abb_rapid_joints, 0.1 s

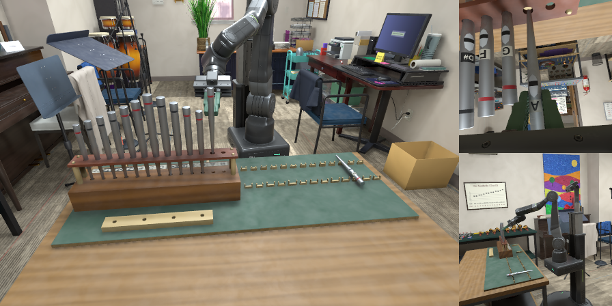R joints 38 12 91 48 28 -57, 510 -311 287, 84 -21 -50, 25 97 0, 16. Torso joints 359. Base. Camera 1214 -416 541, -85 19 -48, 22 98 0
MoveAbsJ [38.3,11.5,90.6,48.0,28.5,-56.8], vmax, fine, tool0;
g_MoveTo 16.4;
Set_torso [359.1];
Set_base [0.0,0.0,0.0];

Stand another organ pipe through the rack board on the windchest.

MoveAbsJ [39.4,13.3,92.2,54.5,27.4,-64.6], vmax, fine, tool0;
g_MoveTo 8.8;
Set_base [0.0,-0.2,0.0];
